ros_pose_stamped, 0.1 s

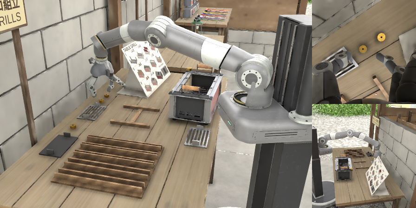R 636 -547 72, 5 -20 -98, -82 -56 7, 66, tips 0 -46 176, 30 125 157, 0 44 178, -30 122 159. Base. Camera 540 1072 724, -11 -90 -41, -99 11 1
pose: {position: {x: 0.6355, y: -0.5474, z: 0.0721}, orientation: {x: 0.881, y: -0.461, z: 0.070, w: 0.075}}
gripper: {position: 0.0665}
thumb: {thumb_x: 0.0000, thumb_y: -0.0459, thumb_z: 0.1757}
index: {index_x: 0.0303, index_y: 0.1249, index_z: 0.1568}
middle: {middle_x: 0.0000, middle_y: 0.0439, middle_z: 0.1780}
ring: {ring_x: -0.0303, ring_y: 0.1223, ring_z: 0.1592}
base: {forward: 0.0000, left: 0.0000, turn_left: 0.000}

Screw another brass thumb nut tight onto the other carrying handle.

pose: {position: {x: 0.6356, y: -0.5490, z: 0.0680}, orientation: {x: 0.880, y: -0.463, z: 0.070, w: 0.075}}
gripper: {position: 0.0634}
thumb: {thumb_x: 0.0000, thumb_y: -0.0426, thumb_z: 0.1757}
index: {index_x: 0.0303, index_y: 0.1244, index_z: 0.1569}
middle: {middle_x: 0.0000, middle_y: 0.0401, middle_z: 0.1780}
ring: {ring_x: -0.0303, ring_y: 0.1256, ring_z: 0.1559}
